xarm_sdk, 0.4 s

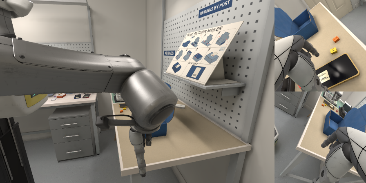R 524 -399 140, 0 0 -100, 17 99 0, 67, tips 9 -6 134, 16 107 135, 7 47 80, -11 43 72. L 603 332 60, 0 -1 -100, -7 100 -1, 63, tips 10 3 134, 16 -106 136, 7 -47 80, -11 -43 71. Base. Camera 453 -728 425, 20 94 -28, 98 -21 -2
right.set_servo_cartesian([523.9, -398.8, 140.2, -179.9, 0.0, 170.1])
right.set_gripper_position(549)
right.move_thumb(9.4, -6.0, 133.6)
right.move_index(16.5, 107.5, 135.4)
right.move_middle(6.8, 46.8, 80.4)
right.move_ring(-10.6, 43.2, 71.6)
left.set_servo_cartesian([603.2, 331.8, 59.5, -179.1, 0.0, -176.0])
left.set_gripper_position(520)
left.move_thumb(9.8, 3.3, 134.0)
left.move_index(15.9, -105.8, 135.5)
left.move_middle(7.0, -46.9, 79.9)
left.move_ring(-10.8, -43.4, 71.1)
base.move(0.0, 0.0, 0.0)

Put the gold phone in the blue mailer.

right.set_servo_cartesian([524.0, -398.7, 139.9, -179.8, 0.0, 170.1])
right.set_gripper_position(547)
right.move_thumb(9.3, -5.6, 133.2)
right.move_middle(6.8, 47.1, 79.8)
right.move_ring(-10.6, 43.5, 71.0)
left.set_servo_cartesian([602.7, 328.0, 29.7, -179.2, -0.1, -175.3])
left.set_gripper_position(522)
left.move_thumb(9.7, 3.6, 134.0)
left.move_index(15.8, -106.3, 135.6)
left.move_middle(7.0, -46.9, 80.0)
left.move_ring(-10.8, -43.4, 71.2)
base.move(-0.2, 0.1, 0.0)
